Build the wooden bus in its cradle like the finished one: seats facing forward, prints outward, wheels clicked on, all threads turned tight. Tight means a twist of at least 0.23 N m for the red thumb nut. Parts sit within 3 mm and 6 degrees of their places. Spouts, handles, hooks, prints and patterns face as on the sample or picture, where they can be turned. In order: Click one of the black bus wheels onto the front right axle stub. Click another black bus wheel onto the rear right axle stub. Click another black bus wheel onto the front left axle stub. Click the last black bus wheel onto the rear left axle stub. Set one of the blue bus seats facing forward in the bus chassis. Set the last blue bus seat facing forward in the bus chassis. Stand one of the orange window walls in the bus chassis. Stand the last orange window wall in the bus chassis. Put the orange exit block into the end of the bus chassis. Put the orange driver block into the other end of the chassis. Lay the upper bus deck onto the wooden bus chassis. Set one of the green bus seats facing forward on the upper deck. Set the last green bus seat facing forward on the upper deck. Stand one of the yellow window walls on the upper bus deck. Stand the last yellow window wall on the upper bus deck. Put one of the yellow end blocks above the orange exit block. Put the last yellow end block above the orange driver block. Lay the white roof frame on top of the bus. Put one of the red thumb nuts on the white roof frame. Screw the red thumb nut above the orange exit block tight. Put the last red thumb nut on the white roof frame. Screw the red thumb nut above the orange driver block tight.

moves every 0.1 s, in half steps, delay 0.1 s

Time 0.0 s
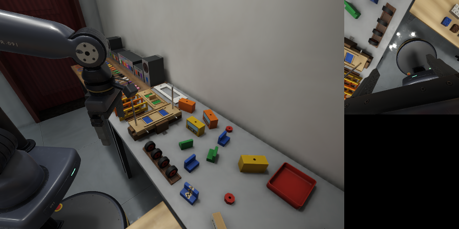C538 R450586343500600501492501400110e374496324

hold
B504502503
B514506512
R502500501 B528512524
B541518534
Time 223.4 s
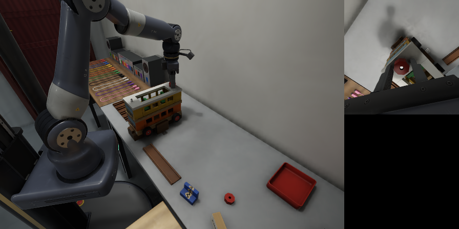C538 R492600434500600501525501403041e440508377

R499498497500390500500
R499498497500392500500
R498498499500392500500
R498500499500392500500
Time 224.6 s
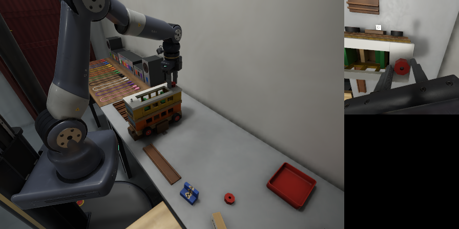C538 R492599434500600501543499590041e440508377

R498500499500390500500
R499498497500398500480
R499498497500428500500
R499498497501466498500
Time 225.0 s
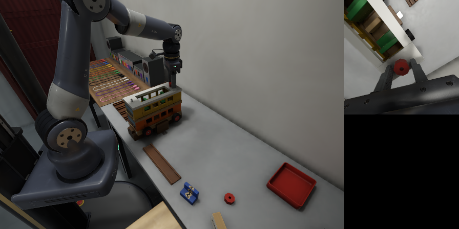C538 R492599434500600501459499591033e440508377

R499498497501488498500
hold
R499498497500500500500
hold
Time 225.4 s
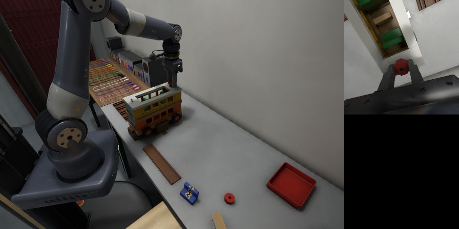C538 R492599434500600501450499587031e440508377

hold
R499498497500532500500
R499498497500566500500
R499498497500588500500
R499498497500604500500
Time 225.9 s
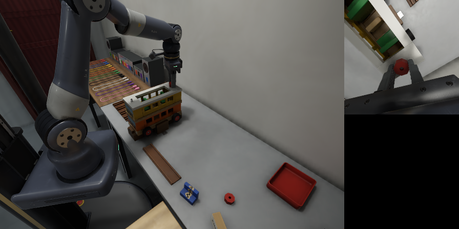C538 R492599434500600501480499598031e440508377

R499498497500610500500
R499498497500610500500
R499498497500612500500
R499498497500614500500
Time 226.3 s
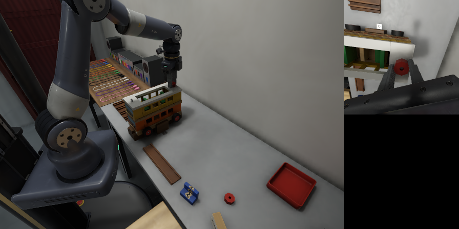C538 R492600434500600501558499582031e440508377

R499498497500612500500
R499498497500612500500
R499498497500610500500
R499498497500612500500
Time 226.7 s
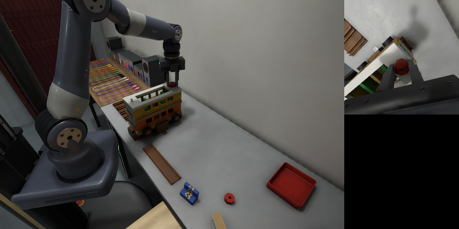C538 R493600434500600501600500502031e440508377

R499498497500612500500
R498498496500612500500
R498498496500612500500
R498500496500612500500
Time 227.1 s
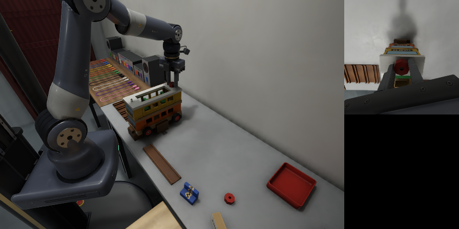C538 R493600434500600501575501434031e440508377

R498500496500612500500
R498500496500608500500
R497500498500584500500
R498498499500470500500
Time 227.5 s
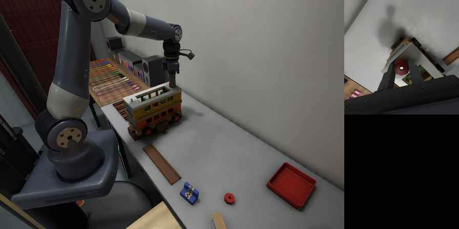C538 R493600434500600501508501400031e440508377

hold
hold
hold
hold
R499498497500518500500
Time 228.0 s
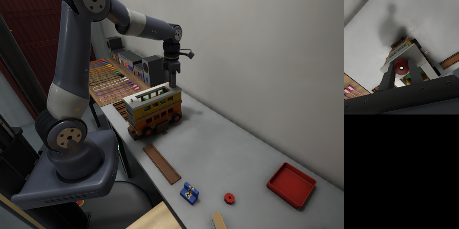C538 R493600434500600501527501404030e440508377

R499498497500534500500
R499498497500530500500
hold
hold
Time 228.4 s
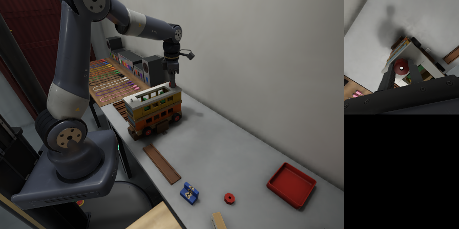C538 R493600434500600501512501401030e440508377

R498498499500504500515
hold
hold
hold
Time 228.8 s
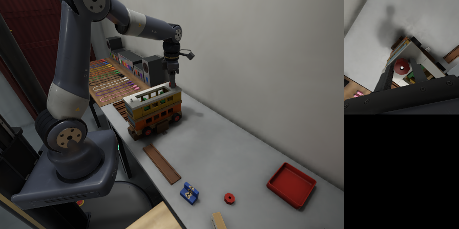C538 R492600434500600501511501401045e440508377

R499496497
R499480497
R502464494500498500500
R508454481501488498500
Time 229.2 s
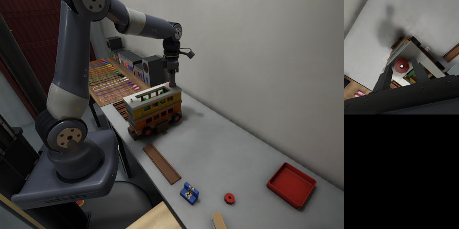C538 R492597434500600501511501401045e440508377

R515454462500478500500
R523464439500470500500
R531478420500466500500
R535490410500464500500
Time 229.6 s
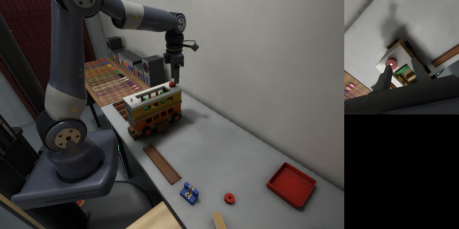C538 R497589425500600501528501404045e438505371

R536500411500464500500
R536506411500462500500
R535510410500462500500
R535512410498464499500
